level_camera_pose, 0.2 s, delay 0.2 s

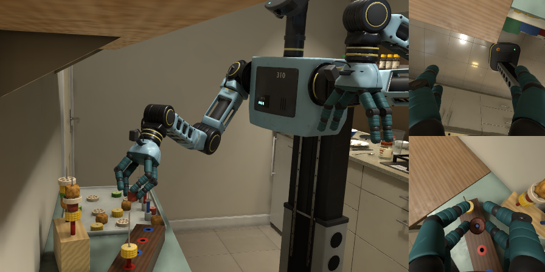R -171 322 972, -24 77 -59, -93 0 38, 19, tips 19 -17 131, 19 18 131, -19 19 132, -19 -18 132. L 304 121 798, 0 100 0, -50 0 86, 112, tips 19 66 131, 19 -66 131, -19 -66 131, -19 66 131. Base. Camera 548, 1 18 98, 100 -4 0
R457581493476577441407500538019t500500500i500500500m500500500r500500500 L576530450500600500450500586112t500500500i500500500m500500500r500500500 B500500500

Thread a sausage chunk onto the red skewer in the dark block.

R461579485483577438403500526019m500490497r500509496
